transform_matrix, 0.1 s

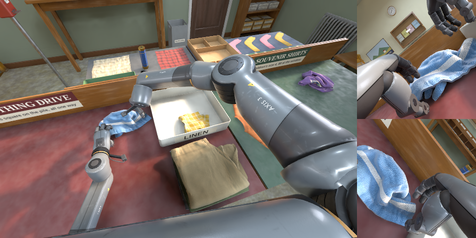R 627 125 103, 5 -6 -100, 89 46 1, 48, tips 16 15 123, 26 79 125, 6 79 124, -15 79 121. L 535 282 51, 61 11 -79, -78 -12 -62, 56, tips 17 -11 124, 27 -83 125, 6 -83 125, -16 -83 121. Base. Head -8 53. Camera 123 -10 674, 60 -9 -80, -14 -99 0
right matrix: -0.456 0.889 0.049 0.627 0.886 0.458 -0.063 0.125 -0.079 0.015 -0.997 0.103; gripper: 0.048; thumb: 0.016 0.015 0.123; index: 0.026 0.079 0.125; middle: 0.006 0.079 0.124; ring: -0.015 0.079 0.121
left matrix: 0.166 -0.777 0.607 0.535 -0.986 -0.123 0.112 0.282 -0.012 -0.617 -0.787 0.051; gripper: 0.056; thumb: 0.017 -0.011 0.124; index: 0.027 -0.083 0.125; middle: 0.006 -0.083 0.125; ring: -0.016 -0.083 0.121
base: 0.000 0.000 0.000
head: -0.141 0.924

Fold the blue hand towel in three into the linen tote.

right matrix: -0.456 0.889 0.049 0.627 0.887 0.458 -0.063 0.125 -0.079 0.015 -0.997 0.103; gripper: 0.047
left matrix: 0.166 -0.769 0.617 0.540 -0.986 -0.124 0.110 0.283 -0.008 -0.627 -0.779 0.050; gripper: 0.058; thumb: 0.017 -0.010 0.124; middle: 0.006 -0.084 0.125
head: -0.144 0.923
